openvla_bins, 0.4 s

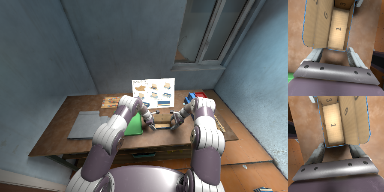R 238 244 900, -42 67 62, -4 -69 72, 77. L 84 247 896, 42 65 64, 3 69 -72, 77. Base. Camera 843, 0 -72 -69

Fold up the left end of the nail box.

128 128 128 128 127 128 238 129 128 128 128 129 127 238 128 128 128
